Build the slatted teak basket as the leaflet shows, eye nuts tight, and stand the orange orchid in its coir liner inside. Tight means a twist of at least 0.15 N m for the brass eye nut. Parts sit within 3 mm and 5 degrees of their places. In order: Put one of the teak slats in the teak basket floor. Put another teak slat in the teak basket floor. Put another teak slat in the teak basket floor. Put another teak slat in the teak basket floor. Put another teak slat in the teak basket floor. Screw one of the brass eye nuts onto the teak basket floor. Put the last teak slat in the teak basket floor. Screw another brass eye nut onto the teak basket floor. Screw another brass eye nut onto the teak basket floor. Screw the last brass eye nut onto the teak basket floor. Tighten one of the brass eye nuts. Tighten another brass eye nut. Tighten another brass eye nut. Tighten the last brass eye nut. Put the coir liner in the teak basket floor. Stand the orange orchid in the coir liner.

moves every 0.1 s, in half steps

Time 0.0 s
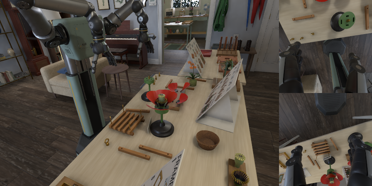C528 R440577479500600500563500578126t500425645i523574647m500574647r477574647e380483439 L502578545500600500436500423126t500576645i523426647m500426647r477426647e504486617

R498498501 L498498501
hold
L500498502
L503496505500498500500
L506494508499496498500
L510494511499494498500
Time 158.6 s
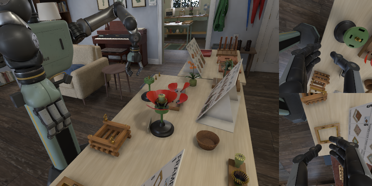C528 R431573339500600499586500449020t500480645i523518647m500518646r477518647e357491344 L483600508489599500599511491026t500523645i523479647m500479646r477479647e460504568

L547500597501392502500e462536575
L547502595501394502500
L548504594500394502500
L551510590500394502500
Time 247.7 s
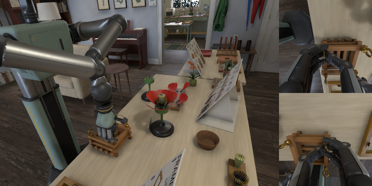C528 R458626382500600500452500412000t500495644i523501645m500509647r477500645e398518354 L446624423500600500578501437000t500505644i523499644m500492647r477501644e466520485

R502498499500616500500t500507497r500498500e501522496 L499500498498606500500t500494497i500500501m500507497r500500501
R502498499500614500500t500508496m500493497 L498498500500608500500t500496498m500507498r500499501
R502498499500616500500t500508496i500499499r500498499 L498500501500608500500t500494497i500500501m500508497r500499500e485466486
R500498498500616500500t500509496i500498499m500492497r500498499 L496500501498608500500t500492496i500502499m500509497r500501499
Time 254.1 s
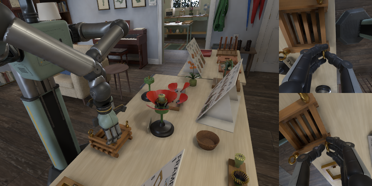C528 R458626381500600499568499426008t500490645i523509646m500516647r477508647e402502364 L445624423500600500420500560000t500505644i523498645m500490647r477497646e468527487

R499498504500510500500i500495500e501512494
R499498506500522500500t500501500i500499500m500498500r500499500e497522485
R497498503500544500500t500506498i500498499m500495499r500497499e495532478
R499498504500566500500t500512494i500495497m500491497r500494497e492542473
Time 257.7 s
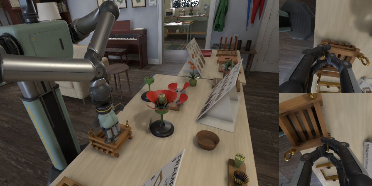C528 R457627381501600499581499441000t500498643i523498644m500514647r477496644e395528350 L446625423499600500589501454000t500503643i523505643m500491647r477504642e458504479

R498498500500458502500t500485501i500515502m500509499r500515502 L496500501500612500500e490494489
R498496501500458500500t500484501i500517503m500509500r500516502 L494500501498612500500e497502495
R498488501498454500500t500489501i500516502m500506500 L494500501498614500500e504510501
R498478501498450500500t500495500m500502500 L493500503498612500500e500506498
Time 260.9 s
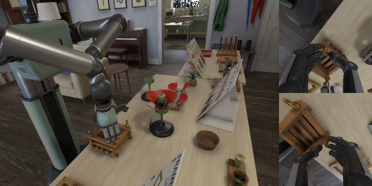C528 R458624381500600499554499416016t500482644i523516646m500516647r477516646e399508358 L446622423500600500597500524016t500518645i523484646m500484647r477485647e467521487

R497518503500464500500i500495500m500501500r500496500e526458547 L497518503500462500500t500496500i500504500m500505500r500505500
R498504501498484500500t500504501i500495500r500495500e515474530 L497506503500484500500t500496500i500504500m500505500r500505500
Rt500504500i500495500r500495500 L500498502t500496500i500504500m500505500r500505500
Rt500504500i500495500 Lt500496500i500504500m500505500r500505500
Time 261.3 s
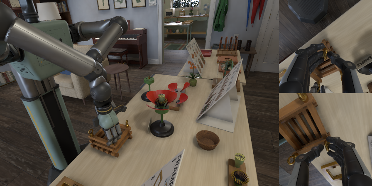C528 R458627381500600499568499427012t500487645i523510647m500517647r477510647e402502365 L446625423500600500592500540006t500513645i523489646m500489647r477491647e467523486

Rt500505500i500495500r500495500 Lt500496500i500504500m500501500r500505500
Rt500505500i500495500r500495500 Lt500496500i500504500
L499498504500504500500t500496500i500504500
Rt500501500i500499500m500499500r500499500 L499498504500514500500t500499500i500499500m500502499
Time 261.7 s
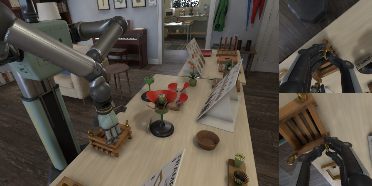C528 R458627381501600499568499427008t500492645i523505647m500517647r477505647e402502364 L446625423500600500592500539001t500509645i523493646m500490647r477495647e467523486

Rt500506498i500497499m500495499r500497499 L501500502498530500500t500494497i500502499m500506498r500504498
Rt500511494i500494497m500492497r500494497 L502500500498554500500t500489495i500504498m500509497r500506497
Rt500517491i500491496m500489497r500491496 L502498500500578500500t500490495r500506497
Rm500491497 L502498500500598500500t500493497m500507498r500503499
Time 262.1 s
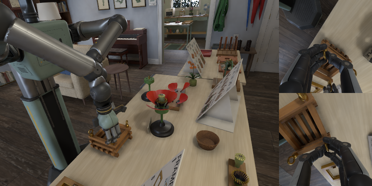C528 R458627381501600499568499426000t500498642i523500645m500513645r477500644e402503364 L446625423499600500600501501000t500505643i523496645m500491647r477500645e466520486

Rt500507497i500496499m500493499r500497499 L500500498500610500500t500495498m500508498e485468484
Rt500501500i500502501m500496499r500502501 L499500498500618500500t500495497m500508497r500501500
Rt500500501r500504502 L497500497498616500500t500494497i500501500m500509497
Rt500501500m500495499r500503502 L496500499498616500500t500493496i500502499r500502499
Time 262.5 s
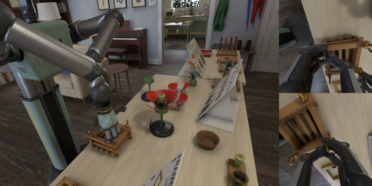C528 R458627381501600499568498427000t500499642i523498644m500513646r477499644e402503364 L446625423499600500567501426000t500505643i523497645m500491647r477502644e463513483

Rt500502499i500501501r500501501 L494500499498616500500t500492496m500510496e478466480
Rm500496499 L494500499500618500500i500501500m500509497r500501500
L494500501500618500500t500494497m500509497
Rt500503499i500499500r500499500 L491500502498618500500t500493496
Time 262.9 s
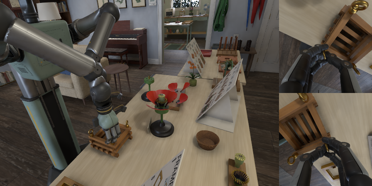C528 R458627381501600499568499426000t500498643i523499645m500512646r477500645e402503364 L446625422500600501486501401000t500505643i523499644m500491647r477503644e458506479

Rm500496499 L493500503498618501500
L493500504500618502500t500492496i500501499m500511496r500501499e488486491
R498498501500504500500m500495499 L495500505500616500500t500491495i500502499r500502499
R497498503500514500500i500499500e498516489 L494500507498616501500e496494499
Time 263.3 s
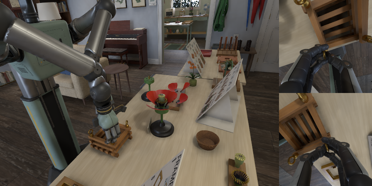C528 R458627381501600499567499426000t500498643i523499645m500512646r477499645e402502364 L445625422501600501415501447000t500504643i523499644m500491647r477503644e454501476

R497498503500530500500t500504498r500499500 L494500507500618502500t500489494m500512495e496494499
R499498504500550500500m500495498e493532478 L496500507500618502500
R499498504500570500500e492546471 L498500508500612500500t500488493i500502499r500502499
R501498502502590500500e489558467 L498500508500594500500
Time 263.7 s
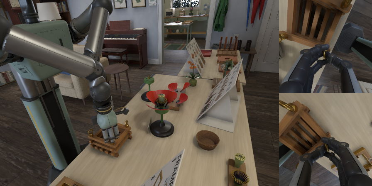C528 R458627382501600499537499407000t500498643i523498645m500512646r477498645e400509359 L444625423501600500404501529000t500504643i523501643m500490647r477505643e451497475

R502498500500602500500e492554473 L501498506500566502500t500492496m500509497r500501500
R504498501500604500500t500505497i500499499m500495498r500499499 L501498504500516502500t500498499i500499500m500502499r500499500
R504498501500606500500t500508496i500498499m500494498r500498499 L501500502500476500500t500501500i500498501m500501500
R504496499500608500500t500509496i500497499m500493498r500497499 L500500502500458500500t500501500m500499500r500498500e520522509
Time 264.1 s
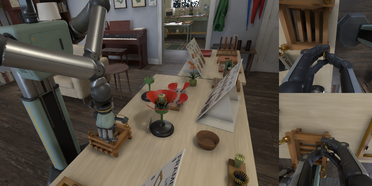C528 R458627382501600499461500408000t500498643i523497644m500511646r477498644e398518354 L445625423500600500412501547000t500504643i523501643m500489647r477505643e450496474

R502496499500604500500t500511495i500497499r500497499 L500498502500458500500t500502500i500497501r500497501e531532516
R502498499500606500500t500512493i500497498m500491497r500497498 L500498502500458500500t500502500m500499500
R502498499500608500500t500513492i500497498r500497498 L498496501500456500500t500504500i500495500m500497499r500495500
R500498498500606500500i500498499 L498486501500454500500t500509501i500489502m500493499r500487502
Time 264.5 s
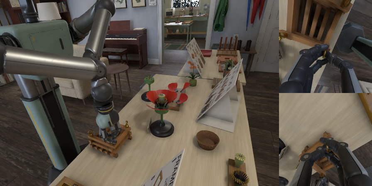C528 R459627381501600499407500462000t500500643i523494643m500513647r477494643e397523352 L445625423500600500401500517001t500506643i523498644m500487648r477502643e455500477

R499498498502606499500i500498500m500489496 L498476501500444500500t500511501i500486502m500491498r500484502
R498498500500606498500t500512493e499514498 L498472500500428500500m500494499r500485503
R496498499500608500500e500500500 L500474500500412500500t500506501i500493501m500499500r500490502
R498496501500606500500 L502482500500398500500m500502500
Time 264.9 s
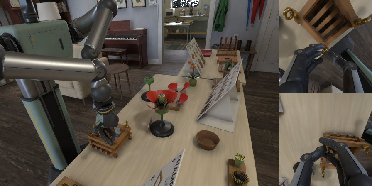C528 R459627380501600499408501540000t500500643i523492643m500513647r477493642e396526351 L445620423500600500406500465018t500516644i523486646m500480646r477486646e458501481

R498496501502600500500e500496500 L503490503500390500500t500502501i500498501m500503501
R498498501502586499500t500510494i500501500m500490496r500501500 L501496502500386500500
R498496501500558498500t500507496m500493498r500500501 L500498502500386500500
R497498503500512500500t500501499i500501500m500498499r500500501 L500498502500386500500e515528508
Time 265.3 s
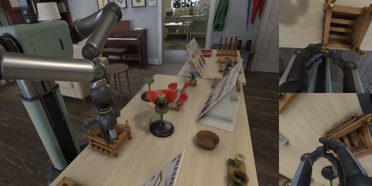C528 R459627380501600499448501585000t500500643i523493643m500513647r477493642e395526351 L445618423500600500463500407017t500518645i523484647m500483647r477484646e462508484

R497498505498474500500t500499500m500500501r500501500 L500498502500384500500
R499496506498460500500t500499500m500501500 L499500504500386500500
R499496506498458500500t500499500i500501500m500502500 L499500504500386500500
R499496504500458500500i500502500r500502500e510486511 L499498504500386500500
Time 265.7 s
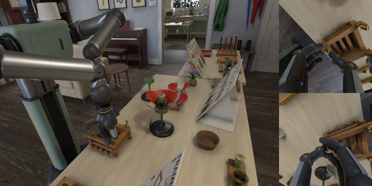C528 R458627380501600499429502571000t500498643i523493643m500514647r477494642e396525351 L445618423499600500546500411017t500518645i523484647m500483647r477484646e465514486

R499494504500456500500t500497499i500504500m500504499r500504500 L499498504500388500500
R499484504500452500500t500490500i500513502m500507500r500513502 L499498504502384500500e504518501
R499476506500446500500t500484500i500519503m500510500r500516503 L500500502502384499500e499502496
R499470504498428500500t500483500i500517503m500507500r500517503 L498498501500386498500e497498495
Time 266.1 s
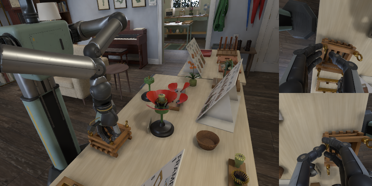C528 R459624381501600500409501541012t500490644i523503644m500520647r477503644e396521352 L446618423499600500597501476017t500518645i523484647m500483647r477484646e467518487

R497474503498412500500t500489501i500513503m500503500r500512503 L499498504500386500500e500500500
R495482505500404500500t500496501 L499498504500388500500e503508503
R497488503500398500500t500501501i500504501m500498500r500504501 L499500504500386500500e500500500
R495496503498396500500m500497500 L497500503500386500500
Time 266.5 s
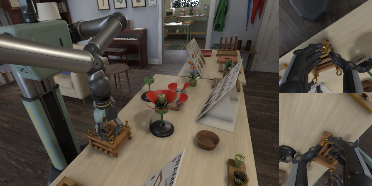C528 R458620381501600500404501473025t500480644i523515647m500523647r477515646e396514353 L445619423500600500583500556017t500518645i523484647m500483647r477484646e467518487

R497498503498394500500m500497500 L498498501500384500500e500500500
R497498503500396500500m500497500 L497498503500384500500e500500500
R497498503500396500500m500497500e505496505 L497498503500384498500e497494497
R497500503498396500500m500497500 L497502503500386500500e499502498
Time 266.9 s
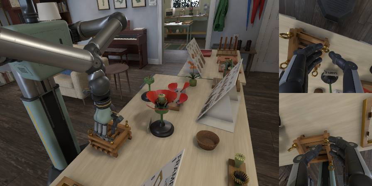C528 R458620381501600500451500413020t500482645i523516647m500520647r477516646e397511355 L445619424500600500511500599017t500518645i523484647m500483647r477484646e467518487

R498506501498396500500m500497500e506510501 L498506501500388500500
R500514502500396500500 L500516502500392500500
R498526501500404500500t500502500i500498500r500498500 L500524502500402500500t500498500i500502500m500504499r500502500
R498526501500422500500t500504500i500495500m500495500r500496500 L500526502500422500500t500495500i500505500m500506499r500504500
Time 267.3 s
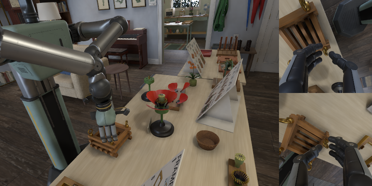C528 R458624381500600499524499403017t500482645i523516647m500517646r477516646e398511356 L445622423500600500437500577017t500518645i523484647m500484647r477484646e468524487

R497520503500448500500t500504500 L498522501498446500500
R497510503500474500500t500504500i500495500m500495500r500496500 L497512503499474498500t500495500i500505500m500505500r500504500
Rt500504500i500495500m500495500r500496500 L497502503t500495500i500505500m500504500r500504500
Rt500504500i500495500m500495500r500496500 L498498501500500500500t500495500i500505500m500504500r500504500
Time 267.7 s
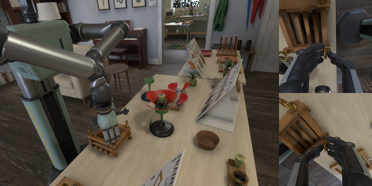C528 R458627381500600499547500412008t500486645i523511647m500512647r477512646e399512357 L445625423500600500419501559005t500513645i523489647m500490647r477489646e468528488

Rt500504500i500495500m500495500r500496500 L498498501t500495500i500505500m500505500r500504500
Rt500504500i500495500m500495500r500495500 Lt500495500i500505500m500499500r500504500
Rt500504500m500495500 Lt500496500m500499500r500504500
Rt500504500m500500499r500496500 L497498503t500498499i500501499m500503499r500501500
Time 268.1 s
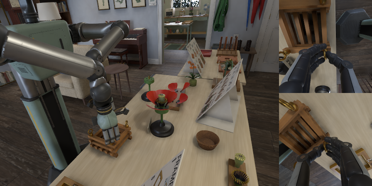C528 R458627381500600499547500412000t500490645i523505647m500508647r477507646e399512357 L445625423500600500419500559000t500508645i523495647m500490647r477493646e468528488

Rt500504498i500498499m500497498r500499499 L497496503t500492495i500504497m500508497r500503498
R497498505t500504498i500498499m500496498r500499499 L497496503t500491494i500504497r500503497
Rt500505498i500497499m500494499r500498499 L495496505r500503498
R497496505t500503499 Lt500492496i500503499m500509497r500502499
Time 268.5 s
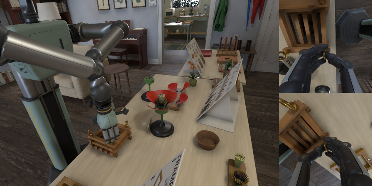C528 R457627381500600499547500412000t500493644i523503646m500508647r477505646e399511357 L445625424500600500419500559000t500505643i523498644m500491647r477497644e468528488

R497496505t500503499m500494498 Lt500491496r500502500
R499496506t500504498m500495498 L497496503t500489495i500503499m500511496r500503499
R499496506t500505498i500498500m500494498r500499500 L497496503500506500500t500487493i500504499m500512496r500504499
Rt500506497i500498499 L500496502500518500500t500485491i500504498m500513494r500504498
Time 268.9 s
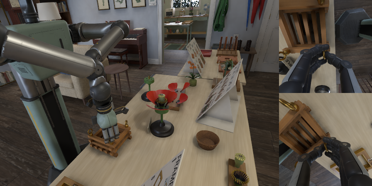C528 R457626382500600499547499412000t500493644i523501646m500508647r477503645e399511357 L444625424500600500420500561000t500504643i523501643m500490647r477499644e468528488

R499498504500506500500t500506497m500493497r500498499 L500496502500536500500t500483490i500504498m500515494r500504498
R499498504500518500500t500507497i500498499m500491497 L501496502500556500500t500481488i500504498m500516493r500504498e495482495
R499498504500534500500t500507497m500490496r500498499 L501498504500578500500
R500498502500550500500t500508496i500498499r500498499 L503498503500594500500r500503499
